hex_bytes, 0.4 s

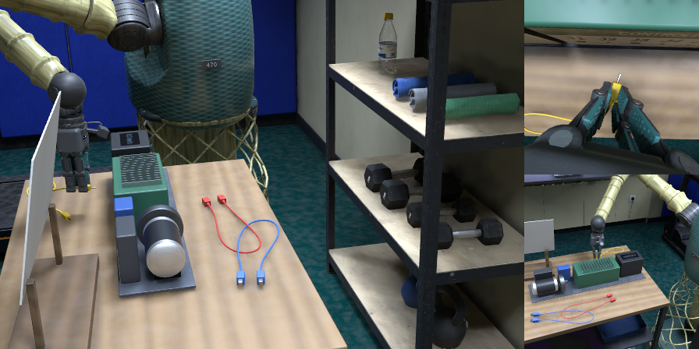R -467 648 1697, -1 100 0, -7 0 -100, 12. Base. Camera 1530, -1 35 94, 100 3 0

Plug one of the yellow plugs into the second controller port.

8947FA8958087FE524F11800800800
